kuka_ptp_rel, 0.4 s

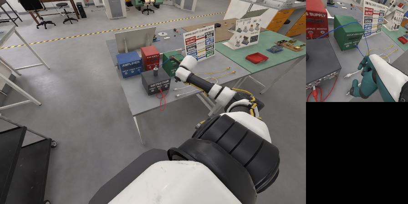R joints -4 64 99 33 -72 86, 430 -580 1002, 18 16 -97, 37 -92 -9, 19, tips 17 23 106, 17 71 107, 7 43 74, -10 40 66, -21 39 60. Torso joints 441. Base. Head -38 52. Camera 53 -56 1536, 48 -37 -79, -62 -79 0

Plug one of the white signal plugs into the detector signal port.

PTP_REL {A1 -1.37, A2 1.15, A3 -3.67, A4 3.58, A5 11.72, A6 -9.46}
GRIP(19.1)
